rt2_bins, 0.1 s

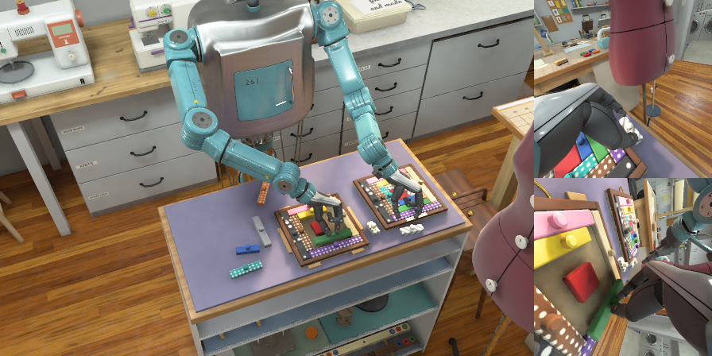R 608 34 64, 57 1 -82, -1 100 0, 3, tips 15 33 125, 16 58 126, 7 45 64. L 642 258 80, 48 -17 -86, -34 -94 0, 22, tips 15 -21 124, 15 -73 126, 6 -43 74. Base. Camera 1480 -440 1293, -67 21 -71, 34 94 -3

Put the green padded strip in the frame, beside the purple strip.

0 128 128 128 128 128 128 255 128 128 128 128 128 128 128 128 128 130 132 127 127 124 140 196 128 128 128 128 128 128 128 128 128 128 128 128
